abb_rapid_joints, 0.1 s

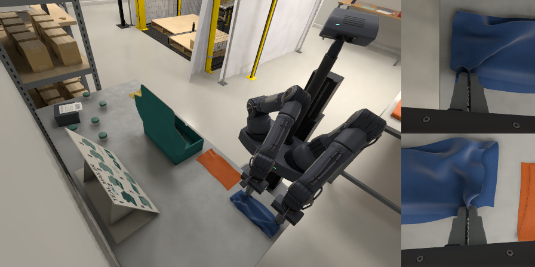R joints -65 65 -47 82 30 60 16, 453 86 25, 0 0 -100, 0 -100 0, 2. L joints -12 31 -20 103 -13 47 4, 458 252 24, 0 0 -100, 0 -100 0, 2. Torso joints 426. Base. Camera 1037 265 885, -53 -49 -69, -74 67 10
T_ROB_R: MoveAbsJ [-64.7,65.2,-47.5,82.4,29.9,59.6,15.8], vmax, fine, tool0;
T_ROB_R: g_MoveTo 1.9;
T_ROB_L: MoveAbsJ [-11.9,30.7,-20.1,103.0,-13.4,46.6,3.7], vmax, fine, tool0;
T_ROB_L: g_MoveTo 1.7;
Set_torso [425.8];
Set_base [0.0,0.0,0.0];

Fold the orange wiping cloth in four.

T_ROB_R: MoveAbsJ [-65.1,64.2,-48.1,81.7,29.0,61.4,16.4], vmax, fine, tool0;
T_ROB_R: g_MoveTo 0.0;
T_ROB_L: MoveAbsJ [-12.6,29.3,-20.1,102.2,-13.6,48.8,3.8], vmax, fine, tool0;
T_ROB_L: g_MoveTo 0.0;
Set_base [0.0,0.1,0.0];
